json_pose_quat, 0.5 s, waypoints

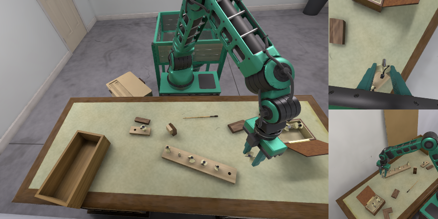R 819 208 116, 12 8 -99, 94 32 13, 42. Camera 1046 -73 726, -60 -9 -79, -5 100 -8
{"arm": {"position": [0.819, 0.208, 0.116], "rotation": [0.026, 0.579, 0.813, 0.065], "gripper": 0.042}}

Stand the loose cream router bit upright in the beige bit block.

{"arm": {"position": [0.861, 0.140, 0.088], "rotation": [0.151, 0.491, 0.855, -0.076], "gripper": 0.033}}
